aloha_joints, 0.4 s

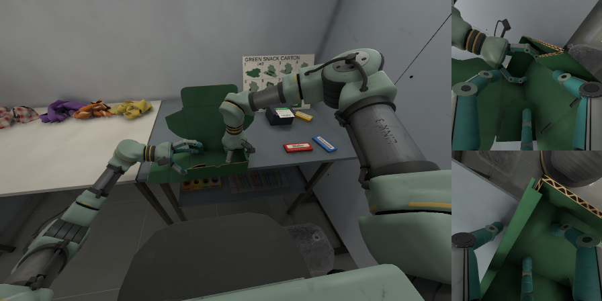R joints 107 19 -124 93 -97 76 135, 518 -107 818, 0 -5 -100, 0 100 -5, 83, tips 0 -52 147, 42 28 145, -40 24 146. L joints 39 32 -36 90 -88 76 154, 512 48 861, 2 -97 -23, -87 9 -49, 95, tips 0 57 147, 48 -28 147, -48 -27 147. Torso joints 267. Base. Head -8 46. Camera 103 -10 1303, 69 -10 -72, -14 -99 0
[0.683, 0.566, -0.621, 1.573, -1.529, 1.321, 2.680, 0.67, 0.000, 0.057, 0.147, 0.048, -0.028, 0.147, -0.048, -0.027, 0.147, 1.864, 0.326, -2.160, 1.620, -1.688, 1.333, 2.351, 0.58, 0.000, -0.052, 0.147, 0.042, 0.028, 0.145, -0.040, 0.024, 0.146, 0.267, 0.000, 0.000, 0.000, -0.138, 0.804]

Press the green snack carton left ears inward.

[0.689, 0.550, -0.628, 1.582, -1.542, 1.301, 2.709, 0.79, 0.000, 0.062, 0.146, 0.049, -0.029, 0.147, -0.055, -0.032, 0.146, 1.849, 0.312, -2.178, 1.615, -1.706, 1.330, 2.363, 0.66, 0.000, -0.052, 0.147, 0.047, 0.023, 0.147, -0.052, 0.030, 0.147, 0.266, 0.000, 0.000, 0.000, -0.138, 0.803]
